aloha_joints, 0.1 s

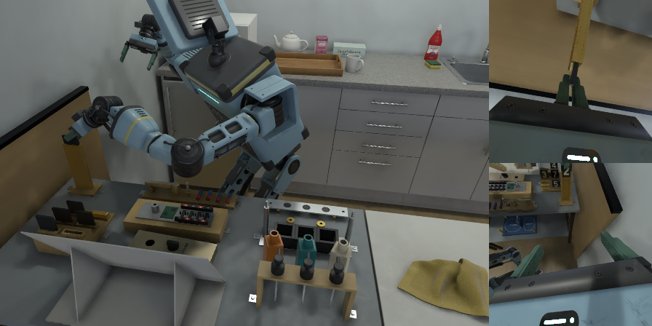R joints 2 70 84 134 -62 91 -16, 317 -383 344, 62 45 -64, 73 -64 24, 110. L joints 107 11 -63 82 53 -62 24, 667 -76 230, 59 -55 -59, 68 73 0, 7. Torso joints 376. Base. Camera 743 1135 816, -46 -70 -55, -84 54 1
[1.863, 0.188, -1.104, 1.434, 0.923, -1.077, 0.414, 0.06, 0.039, 1.224, 1.467, 2.335, -1.078, 1.592, -0.280, 1.00, 0.376, 0.000, 0.000, 0.000]

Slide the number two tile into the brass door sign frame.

[1.844, 0.194, -1.109, 1.445, 0.905, -1.063, 0.420, 0.00, 0.039, 1.224, 1.467, 2.335, -1.079, 1.592, -0.279, 1.00, 0.376, 0.000, 0.000, 0.000]
